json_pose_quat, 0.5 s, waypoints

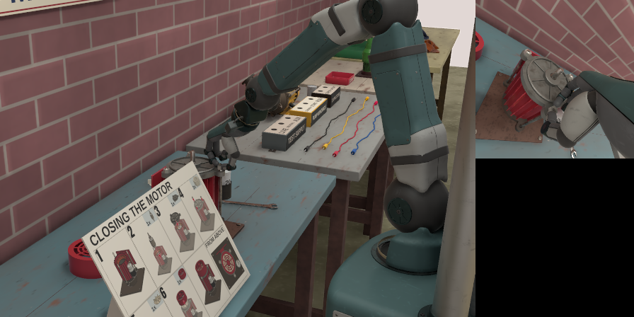R 556 -106 187, 0 -1 -100, 97 -23 0, 5, tips 19 33 106, 18 61 108, 7 45 77. Base. Camera -236 1032 720, 52 -79 -34, -83 -56 2
{"arm": {"position": [0.556, -0.106, 0.187], "rotation": [0.002, 0.784, 0.620, -0.002], "gripper": 0.005, "thumb": [0.019, 0.033, 0.106], "index": [0.018, 0.061, 0.108], "middle": [0.007, 0.045, 0.077]}, "base": [0.000, 0.000, 0.000]}

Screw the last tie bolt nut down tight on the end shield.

{"arm": {"position": [0.557, -0.106, 0.188], "rotation": [0.001, 0.784, 0.620, 0.000], "gripper": 0.004, "thumb": [0.006, 0.034, 0.106], "index": [0.028, 0.060, 0.108]}, "base": [0.000, 0.000, 0.001]}
